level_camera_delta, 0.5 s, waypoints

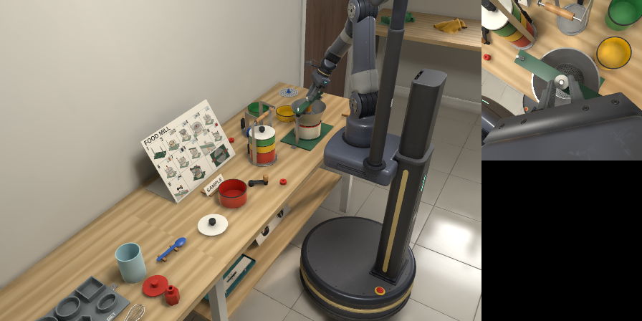R 281 967 1839, -46 88 -8, -17 0 99, 27. Base. Camera 1182, -3 59 81, 100 5 0

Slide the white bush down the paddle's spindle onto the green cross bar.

R500510498500541500473 B500500500
